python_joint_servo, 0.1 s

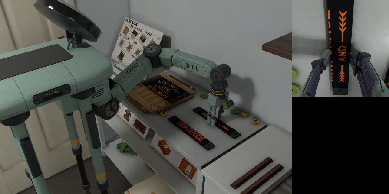R joints -16 109 88 95 71 90 12, 659 -290 21, 0 0 -100, -100 3 0, 44. Torso joints 569. Base. Camera -187 -972 848, 46 70 -55, 81 -58 -5
arm.servo_j([-0.277, 1.894, 1.533, 1.666, 1.247, 1.575, 0.201])
arm.gripper.move(0.044)
torso.move(0.569)
base.move(0.000, 0.000, 0.000)

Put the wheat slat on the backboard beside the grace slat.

arm.servo_j([-0.278, 1.901, 1.525, 1.662, 1.239, 1.583, 0.204])
arm.gripper.move(0.038)
